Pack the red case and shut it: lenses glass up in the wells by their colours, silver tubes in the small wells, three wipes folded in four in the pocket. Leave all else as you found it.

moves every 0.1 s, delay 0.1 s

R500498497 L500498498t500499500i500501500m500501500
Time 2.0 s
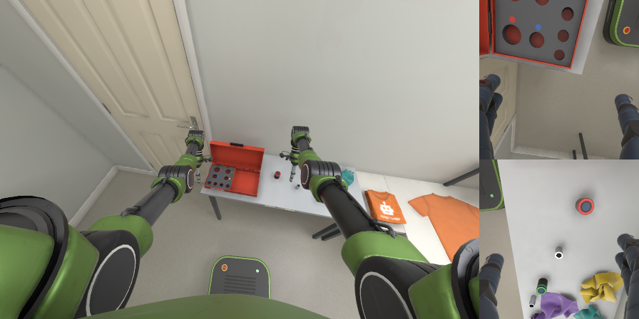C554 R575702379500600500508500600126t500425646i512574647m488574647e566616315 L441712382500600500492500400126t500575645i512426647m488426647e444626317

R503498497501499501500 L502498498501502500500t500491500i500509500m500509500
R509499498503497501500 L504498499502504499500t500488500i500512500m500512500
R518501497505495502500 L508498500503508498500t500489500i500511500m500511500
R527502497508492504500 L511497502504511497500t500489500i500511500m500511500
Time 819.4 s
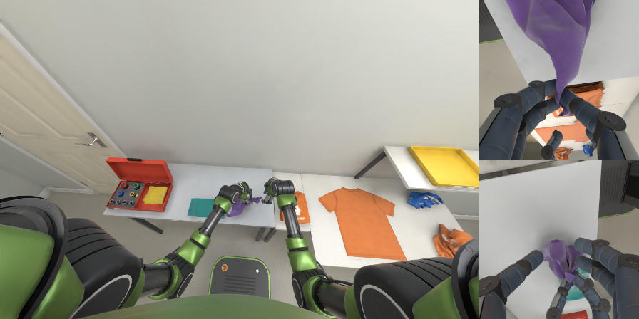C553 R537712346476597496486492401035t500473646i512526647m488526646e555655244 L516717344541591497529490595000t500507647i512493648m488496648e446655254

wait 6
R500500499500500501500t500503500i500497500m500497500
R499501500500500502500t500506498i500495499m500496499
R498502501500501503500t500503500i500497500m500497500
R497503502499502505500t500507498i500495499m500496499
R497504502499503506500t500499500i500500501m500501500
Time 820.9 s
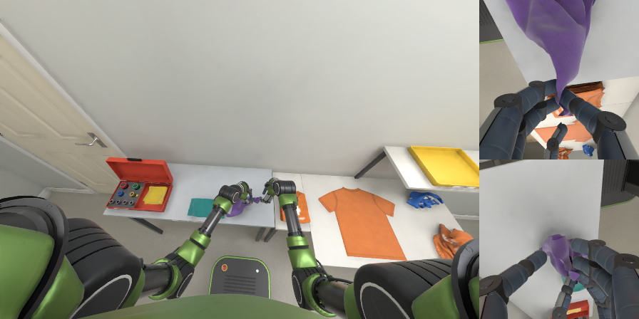C553 R535715347465594495483489402028t500477645i512522646m488523647e555655246 L516717344541591497529490595000t500507647i512493648m488496648e446655254

R495507501499503505500
R495508501499502504500
R494509501500502504500
R494509501500502503500
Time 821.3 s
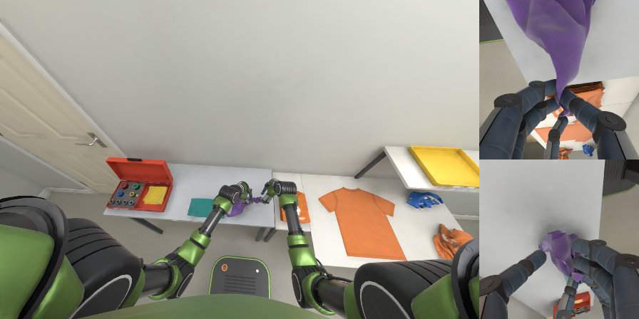C553 R533717348460591495480486403029t500477645i512522646m488523647e555655247 L516717344541591497529490595000t500507647i512493648m488496648e446655254

R494509499500501503500
R494507499500501503500
R495507499
R497505500500501501500
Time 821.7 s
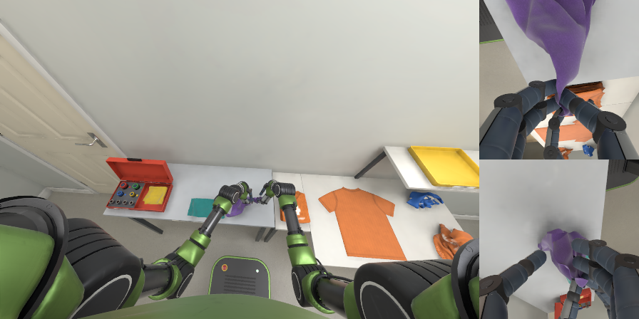C553 R531721348456590496479485403029t500477645i512522646m488523647e555655248 L516717344541591497529490595000t500507647i512493648m488496648e446655254

R498504500500501501500
hold
hold
hold
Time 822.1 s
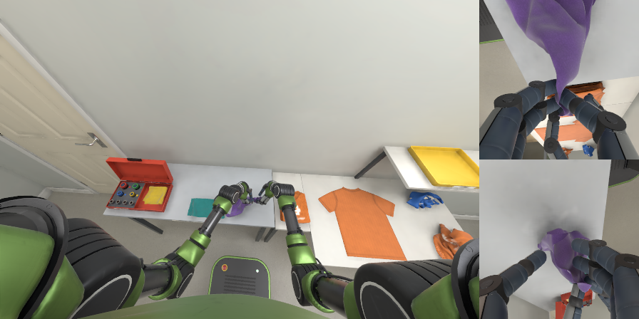C553 R530722348455589496478485404029t500477645i512522646m488523647e555655248 L516717344541591497529491595000t500507647i512493648m488496648e446655254

Rt500504500i500496500m500496500
Rm500495500
Rt500504500i500495500m500495500
Rt500504500i500495500m500495500
Rt500504500i500495500m500495500
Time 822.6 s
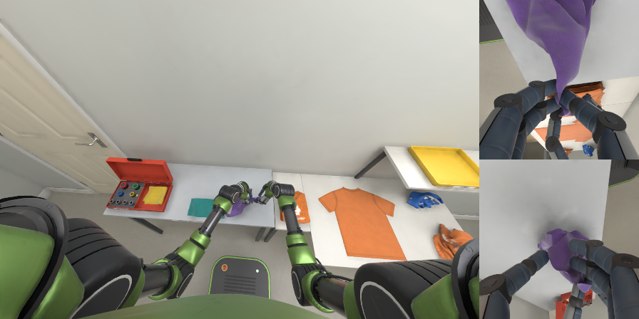C553 R530722348455589496478485404020t500481645i512518646m488518647e555655248 L516717344541591497529490595000t500507647i512493648m488496648e446655254

Rt500504500i500495500m500495500
Rt500504500i500495500m500495500
Rt500504500i500495500m500495500
Rt500504500i500495500m500494500
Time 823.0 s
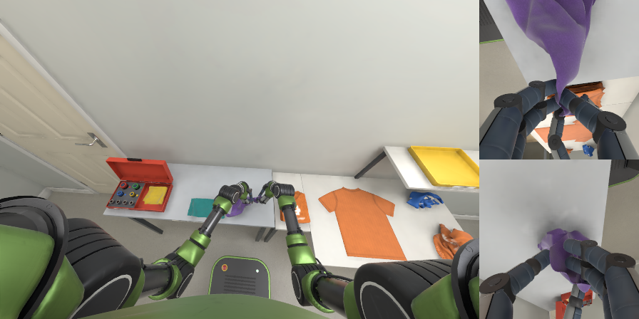C553 R530722348455589496478485404011t500485645i512513647m488513647e555655248 L516717344541591497529490595000t500507647i512493648m488496648e446655254

Rt500504500i500495500m500494500
Rt500504500i500495500m500494500
Rt500504500i500495500m500494500
Rt500504500i500495500m500494499
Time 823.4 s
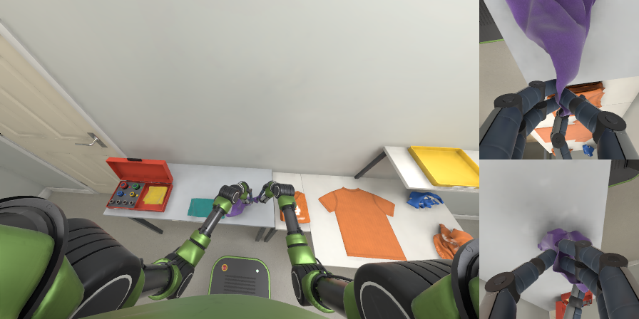C553 R530722348455589496478485404000t500490645i512507647m488506647e555655248 L516717344541591497529490595000t500507647i512493648m488496648e446655254

Rt500505500i500495500m500495499
Rt500505500i500495500
Rt500502499i500498499m500497499 L500499499
Rt500511495i500491496m500489496
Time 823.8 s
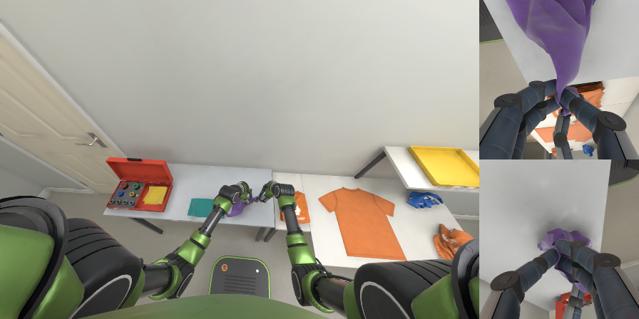C553 R530722348455589496478485404000t500492647i512504648m488505648e555655248 L516717344541591497529490595000t500507647i512493648m488496648e446655254

Rt500518490i500485492m500483492
Rt500523487i500481490m500479489
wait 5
Lt500484492i500513494m500513494
Lt500497496i500501497m500500497
Lt500511499i500489499m500486499
Lt500516499i500484499m500482499
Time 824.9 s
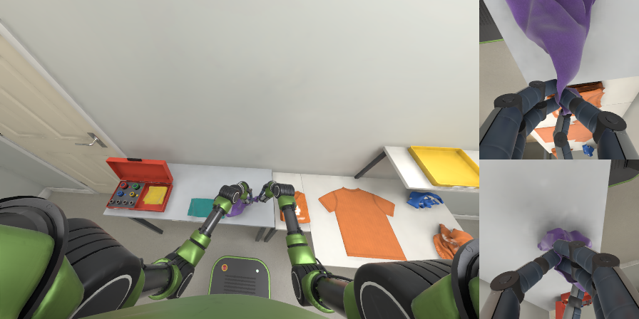C553 R530722348455589496479485404000t500493645i512502647m488504648e555655248 L516717344541591497529490595000t500507646i512493647m488496648e446655255

Lt500517500i500484500m500482500
Lt500509500i500491500m500491500
Lt500503500i500497500
hold
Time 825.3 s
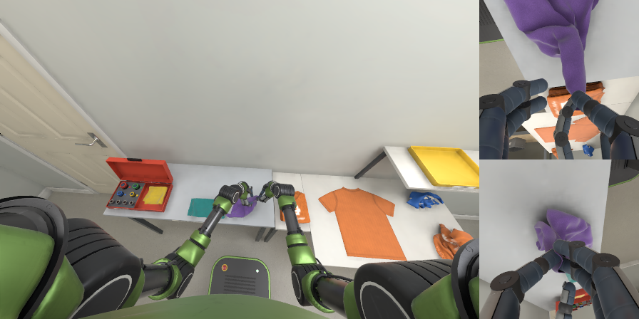C553 R530722348455589496478485404000t500494645i512502647m488503647e555655248 L516717344541591497529490595030t500524645i512477646m488478647e446655254

hold
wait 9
R499498499 L497497499
R499496499 L494493498501499500500
R499494498 L490489497501498499500
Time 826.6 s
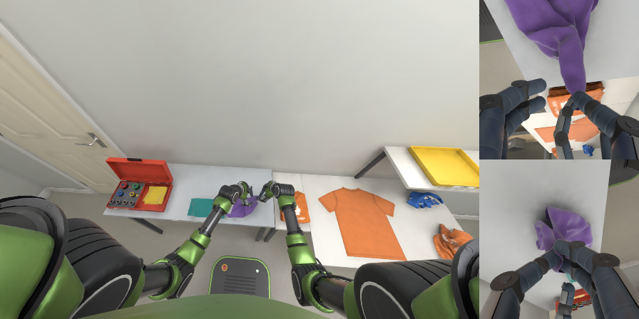C553 R530722348455589496478485404000t500494645i512502647m488503647e555655248 L515716344541591497529490595030t500524645i512477646m488477647e446655254

R498492498 L487486496500497498500
R497490498 L483484496500496498500
R496487499 L481483495500496498500
R495486498 L479486493501494497500
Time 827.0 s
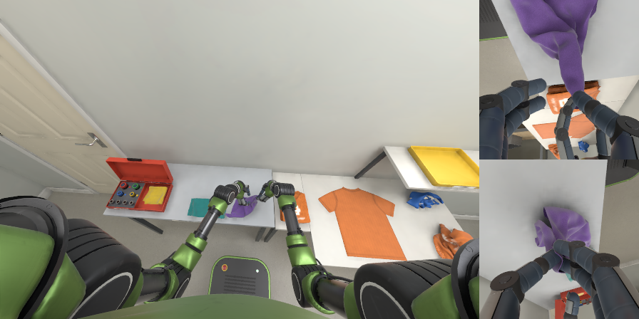C553 R530719348455589496478485404000t500494645i512502647m488503647e555655248 L511712343542591499525489596030t500524645i512477646m488477647e444655251

R493485498501500499500 L479489492501492496500
R492484497501499498500 L478494490501490494500
R491484497501499497500 L478498489501488493500
R490483497501499497500 L478502487502487493500
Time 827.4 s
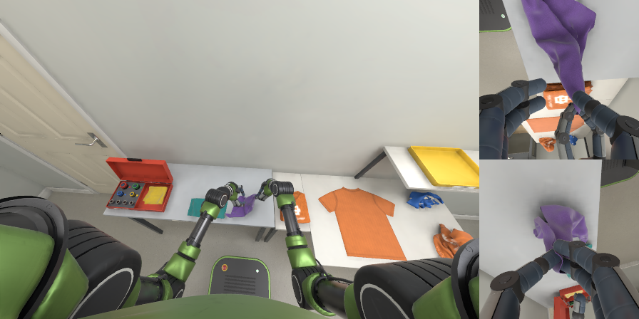C553 R527713347457590497479486403000t500494645i512502647m488503647e555655246 L502708340548587505512487598030t500524645i512477646m488477647e440654240

R489483497501499497500 L478503487502487493500
R489482496501498497500 L477504486502487493500
R489482496501498497500 L477504486502487492500
R489482497501499497500 L477505486502487492500
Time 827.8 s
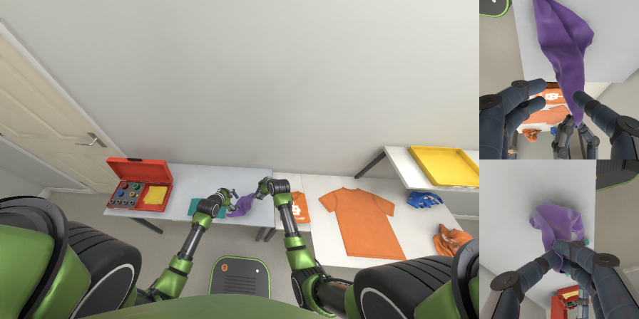C553 R524708347460592497480488403000t500494645i512502647m488503647e555655246 L495709337554583514497485599030t500524645i512477646m488477647e438652232

R488482497501499497500 L478505486502487493500
R488483497501499497500 L478505486502486493500
R488483496501499497500 L479506487501486493500
R488484496501499497500 L481508487501487492500
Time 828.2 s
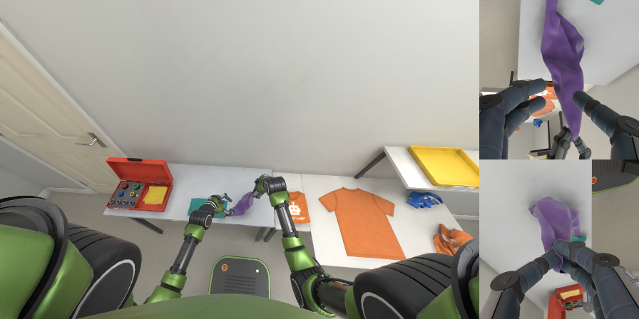C553 R519701346464593498481490402000t500494645i512502647m488503647e555655246 L486711332559577527477484596030t500524645i512477646m488477647e437649220

R487484496501499497500 L483510487502487493500
R488486496501498497500 L486511489502487493500
R489489496501499497500 L489511490502487493500
R491492497501499498500 L492510493501489494500
